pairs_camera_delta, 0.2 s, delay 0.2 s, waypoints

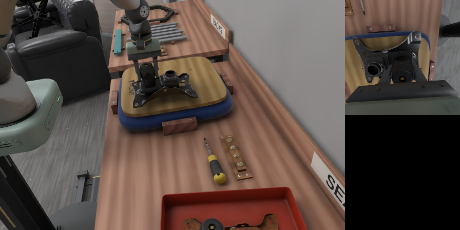R -87 -141 981, 10 81 57, -98 16 -7, 51. Base. Camera 624, -11 -81 -58

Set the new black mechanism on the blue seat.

position x=+14 y=-57 z=+72 rotation rx=+0.2 ry=-2.4 rz=-2.9 grip=-10 | base forward=+0 left=+0 turn_left=+0.0
